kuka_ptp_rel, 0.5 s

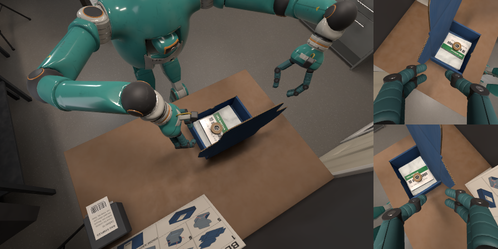R joints 114 65 -62 86 -73 79 -100, 599 -116 255, 21 42 -88, 87 -50 -3, 35, tips 0 -27 145, 12 26 146, -12 26 146. L joints 96 71 -36 79 -78 95 -118, 602 254 256, 20 -44 -88, -89 -45 3, 35, tips 0 27 146, 12 -26 147, -12 -25 147. Torso joints 399. Base. Camera 780 -229 808, -35 20 -92, 47 89 1

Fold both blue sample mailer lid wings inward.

R: PTP_REL {A1 -0.42, A2 -8.38, A3 0.17, A4 -14.15, A5 -2.11, A6 0.56, A7 -22.07}
R: GRIP(35.3)
L: PTP_REL {A1 3.65, A2 -8.10, A3 -2.62, A4 -11.78, A5 -4.59, A6 -0.94, A7 -18.15}
L: GRIP(35.7)
